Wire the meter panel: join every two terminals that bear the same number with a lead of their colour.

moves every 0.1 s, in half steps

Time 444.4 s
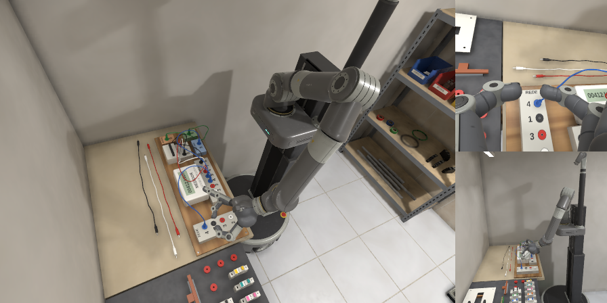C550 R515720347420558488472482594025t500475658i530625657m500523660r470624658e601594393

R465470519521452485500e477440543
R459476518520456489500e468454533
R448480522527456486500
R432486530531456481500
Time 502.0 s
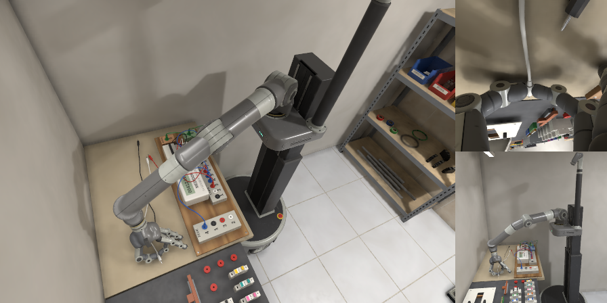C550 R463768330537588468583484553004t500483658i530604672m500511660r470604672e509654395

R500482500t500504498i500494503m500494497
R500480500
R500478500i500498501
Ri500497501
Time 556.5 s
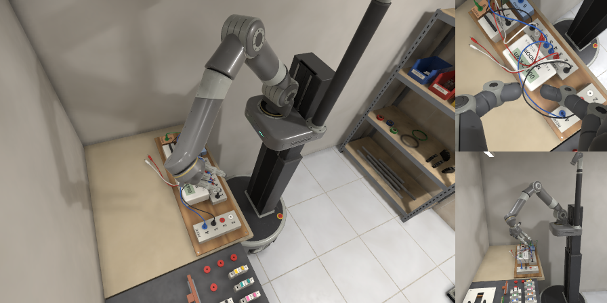C550 R488701392504587549595512470025t500475658i530625656m500523660r470625657e522579425

R439496565480554511500
R439500563482554513500
R439502563484556514500
R439506563484554514500
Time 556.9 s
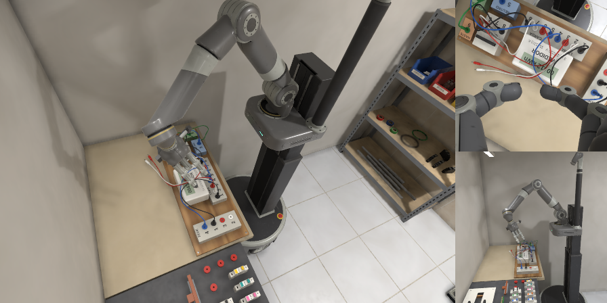C550 R475702406513594532572513431025t500475658i530625656m500523660r470625657e519575438

R441510565484554514500
R443514566486554514500
R441516563488554514500
R442518562488554514500
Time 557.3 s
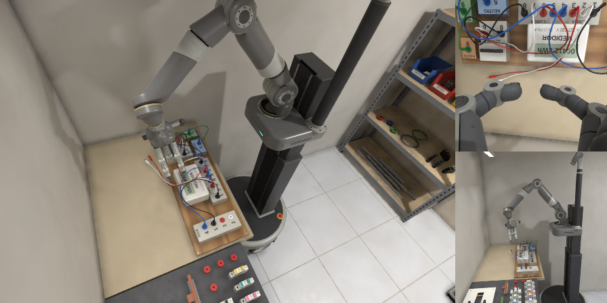C550 R461705419513598516535510407025t500475658i530625656m500523660r470625657e517573448

R443524562490554515500
R444528560490554515500
R444534560490554515500
R446540558492552515500
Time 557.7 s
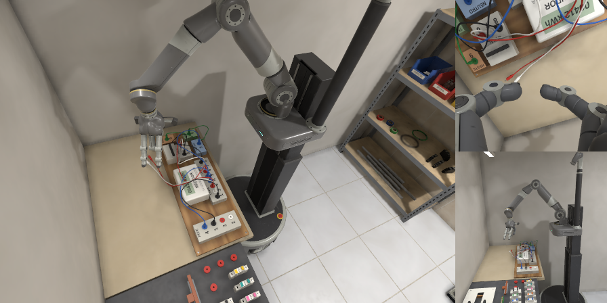C550 R448711433507600503492504400025t500475658i530625656m500523660r470625657e512575455

R448544557492552513500
R451550553492550513500
R453558551492550513500
R456566546492548513500
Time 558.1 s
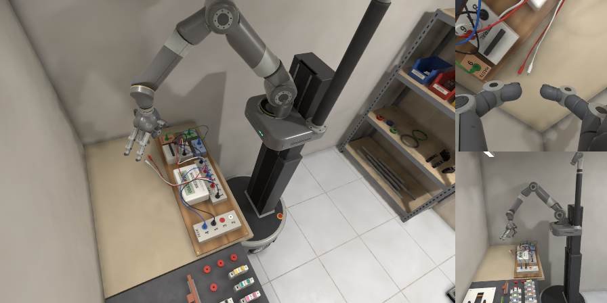C550 R438720444499600497458497409025t500475658i530625656m500523660r470625657e505581460

R461574542492544513500
R466586537494534509500
R471596530497520506500
R478596521499508504500
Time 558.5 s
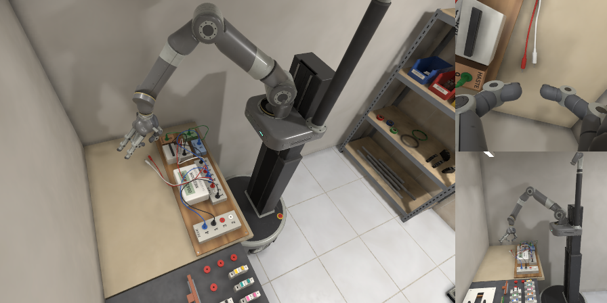C550 R429741454490599494432489428025t500475658i530625656m500523660r470625657e495593464

R488588512
R495572503
R498554498500498502500
R498532498
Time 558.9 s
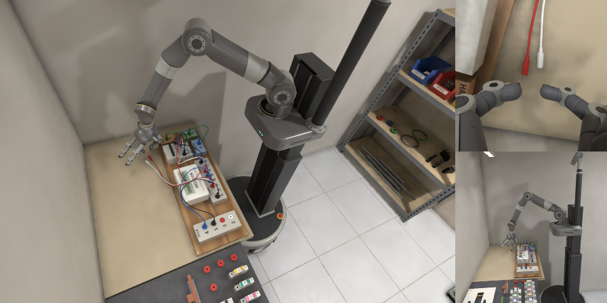C550 R426757456489599494431488429025t500475658i530625656m500523660r470625657e488605465

R502514498
hold
hold
hold
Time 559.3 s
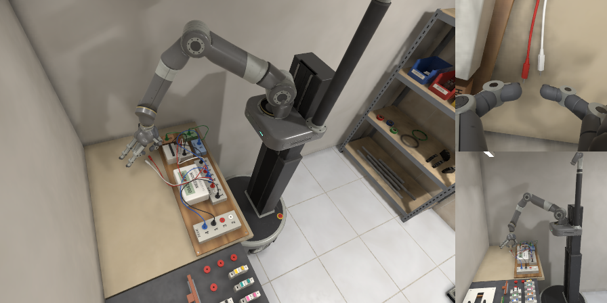C550 R426759456489599494431488428025t500475658i530625656m500523660r470625657e487607465

R502518502503500496500
R503534507505500495500
R501540504
R501536504
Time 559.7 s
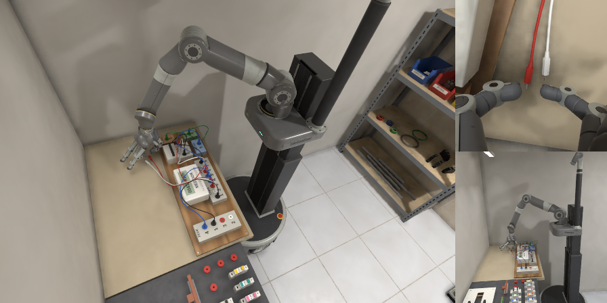C550 R427765456492600496431491428025t500475658i530625656m500523660r470625657e485612464

R501528504
R502520500
R500512498
hold
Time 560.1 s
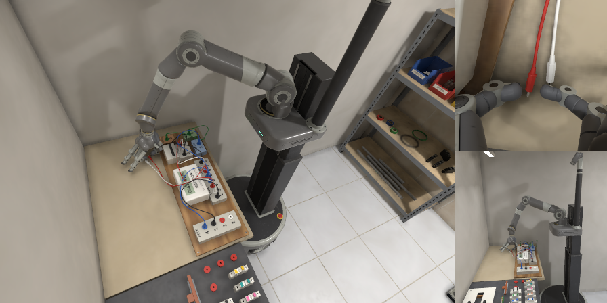C550 R427769457491600496431491428024t500475658i530625656m500523660r470625657e483615464

hold
hold
hold
Rt500505500m500495500
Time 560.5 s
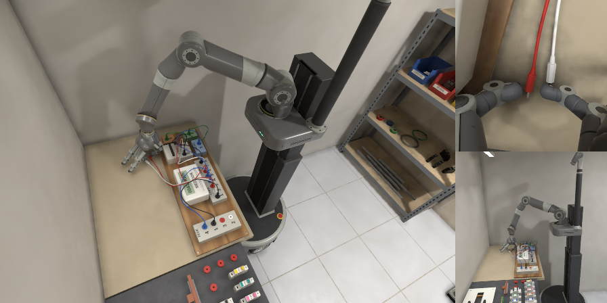C550 R427770457491600496431491428024t500475657i530625656m500523660r470625657e483616464

hold
Rm500495500
Rt500503500m500495500
Rt500503500m500495500
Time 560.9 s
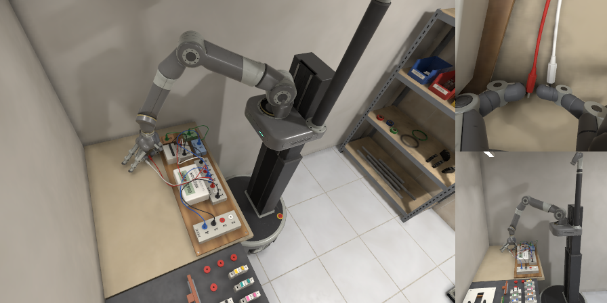C550 R427770457491600496431491428014t500480658i530625656m500517660r470625657e483616464

Rt500503500m500495500
Rt500504500m500495500
Rt500504500m500495500
Rt500504500m500495500
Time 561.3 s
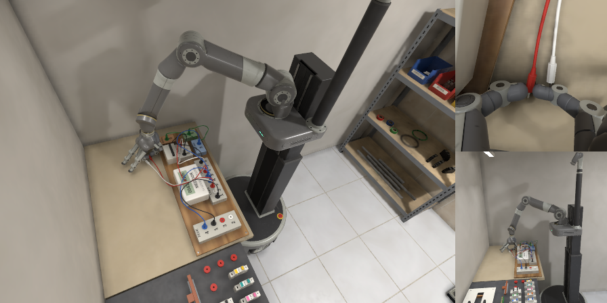C550 R427770457491600496431491428006t500483658i530625656m500512660r470625657e483616464

Rt500501499i500499501m500497498
Rt500504497i500496503m500492495r500496503
Rt500507495i500493506m500487491r500492507
Ri500492506r500493506
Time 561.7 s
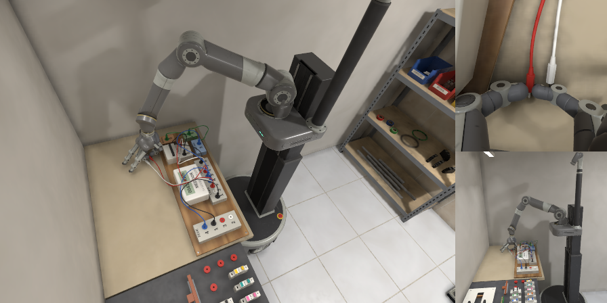C550 R427770457491600496431491428004t500484658i530621659m500511660r470621660e483616464

Rt500509495i500492506m500486492r500492506
Ri500492506r500492506
Ri500492505r500492506
Ri500492505r500492505
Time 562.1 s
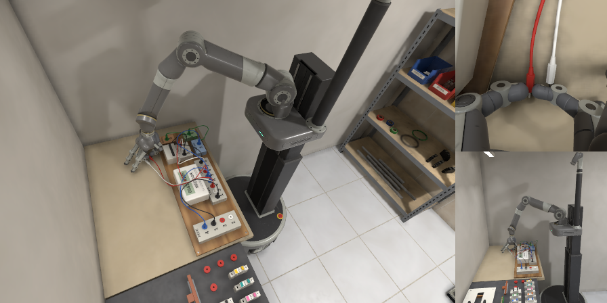C550 R427770457491600496431491428004t500484658i530612666m500511660r470612667e483616464

Ri500492505r500495503
R502496500
R502492500i500493504r500496502
R500488500i500493504r500495503
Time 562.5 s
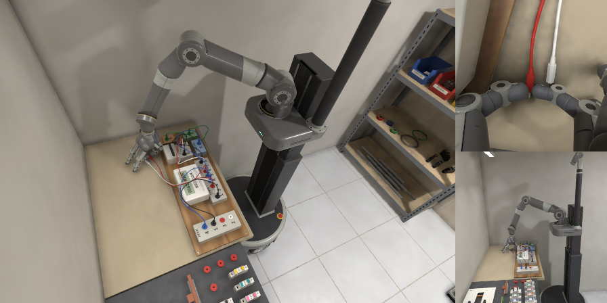C550 R427769457491600496431491428004t500484658i530604671m500511660r470606671e483615464

R500484500i500493504r500495503
R500480500
R500478500
R500484500i500498501r500499500
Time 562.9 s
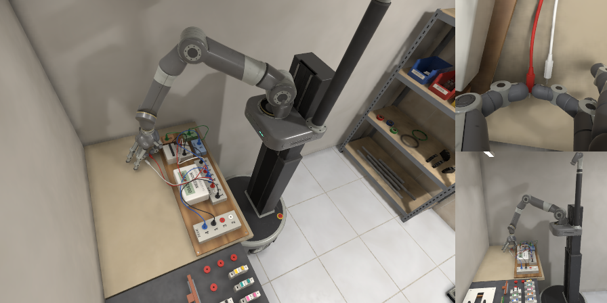C550 R427765457491600496431491428004t500484658i530596676m500511661r470601674e485611464

hold
R500498500
Rr500497501
hold
Rr500496502
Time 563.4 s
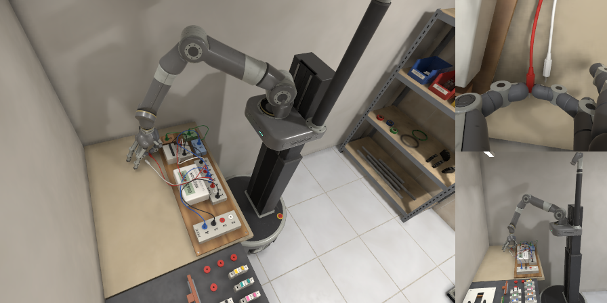C550 R427764457491600496431491428004t500484658i530595676m500511661r470597675e485611464

R500492500t500513492i500502499m500479486r500499500
R500478500t500517489i500501499m500473481
R500462500500498500500m500473480
R500448498t500518489i500499500m500472480r500499500
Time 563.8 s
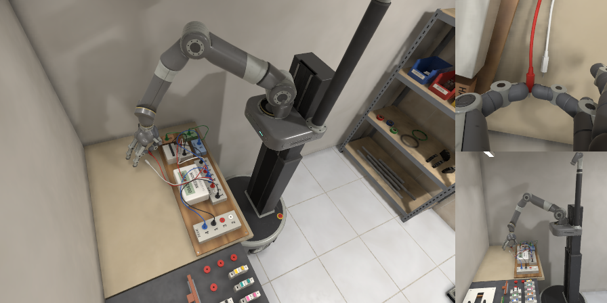C550 R427759457491600496432491427004t500484658i530596676m500511661r470596675e487607464

R501438496500496498500r500499501
R503430496500492498500
R503426494500490500500
R503424492500492500500
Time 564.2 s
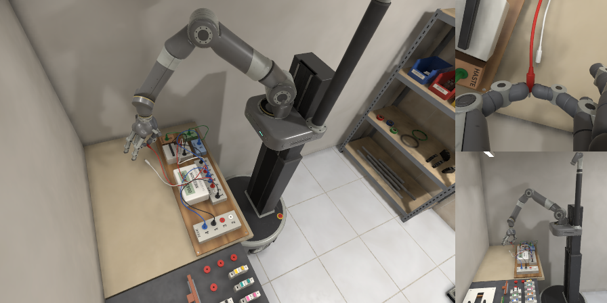C550 R428742456491599495436491424003t500484659i530595676m500511661r470595676e493596465

R504426488500490498500
R504426486500490498500
R504426486500490498500
R506428485500490500500
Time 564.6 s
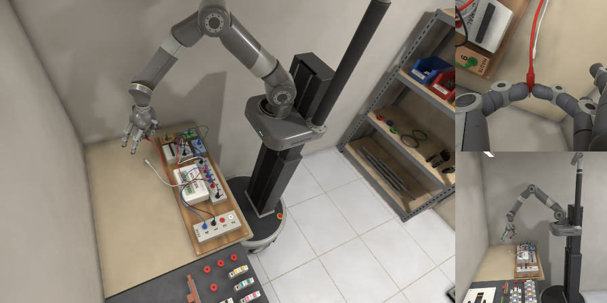C550 R429727453492600495442491419003t500484659i530595676m500511661r470595676e501586464

R506434485500492500500
R505442485
R505454485500498498500
R504468488
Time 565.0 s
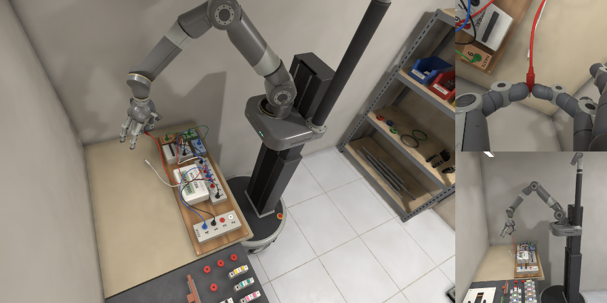C550 R430713449492600495445491417003t500484659i530595676m500511661r470595676e508579464

R503480494
R500492498
hold
hold
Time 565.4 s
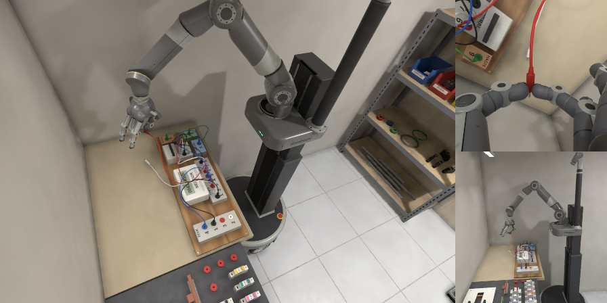C550 R430711449492600495445491417003t500484659i530595676m500511661r470595676e509577463

hold
R494504485500498500500
R487510468500496500500
R479526452500492500500
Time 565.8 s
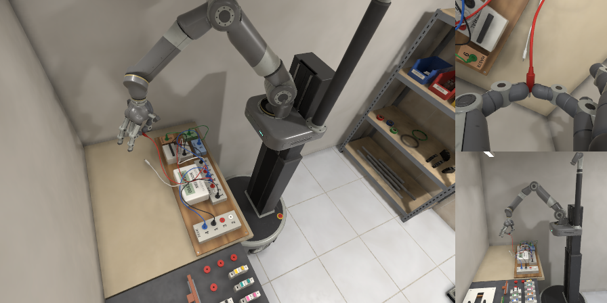C550 R429712445493600495446491416003t500484659i530595676m500511661r470595676e508579462

R477540442498490502500
R474554437498488502500
R472564435498488502500
R474572437498488502500
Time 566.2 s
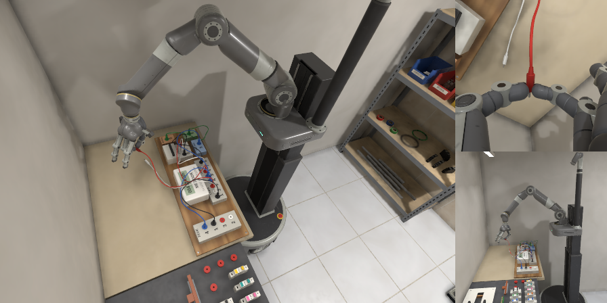C550 R422726430493599493455490411003t500484659i530595676m500511661r470595676e499589456

R475574441497488504500
R478580448497488504500
R481584454498490502500
R486590463498492502500
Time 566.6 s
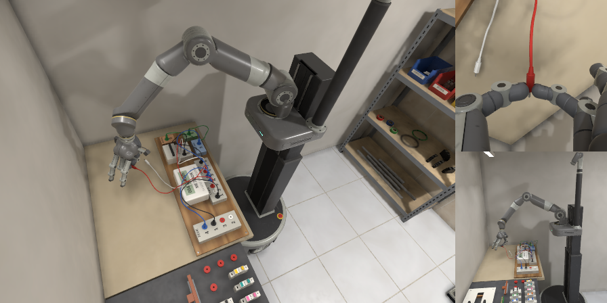C550 R417744419493599491462489408003t500484659i530595676m500511661r470595676e490605450

R488592472497492504500
R493584483
R495570491500498502500
R498552498m500471478
